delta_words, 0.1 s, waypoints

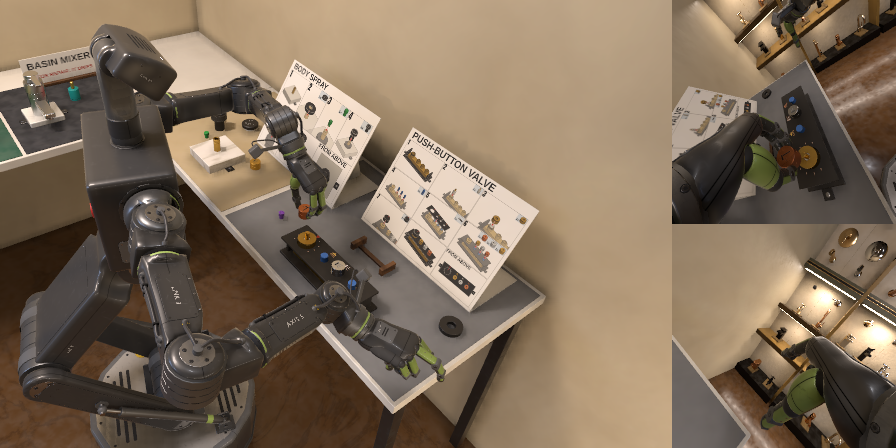R 224 910 608, 45 88 -14, 78 -47 -41, 95, tips 15 -9 124, 24 99 126, 6 103 126, -10 40 66, -21 40 59. L -10 873 1031, -1 100 1, -76 -1 65, 26, tips 15 -24 124, 24 -66 126, 6 -66 125, -10 -43 56, -22 -41 51. Base. Camera 1037, 5 66 75, 100 -8 0

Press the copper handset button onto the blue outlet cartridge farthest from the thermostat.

R down 1 away 1 tipaway 0 open 1t500501500i500504499m500501500r500499500l499500500 L right 70 down 10 near 90 ccw 11 tipright 1 close 14t501484496i499509498m500508497r500500500l501501501 B500500500
